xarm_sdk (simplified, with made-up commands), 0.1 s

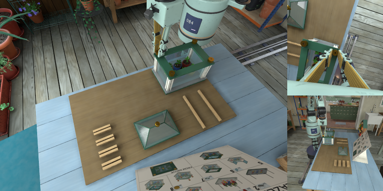R 640 83 180, 0 0 -100, -30 -95 0, 26. Base. Camera 1099 393 680, -37 -34 -86, -66 75 -1
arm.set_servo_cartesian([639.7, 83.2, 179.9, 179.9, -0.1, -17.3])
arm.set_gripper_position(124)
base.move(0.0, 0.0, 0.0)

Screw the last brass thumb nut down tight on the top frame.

arm.set_servo_cartesian([639.7, 83.2, 179.9, 180.0, -0.1, -18.1])
arm.set_gripper_position(0)
base.move(-0.1, 0.1, 0.0)
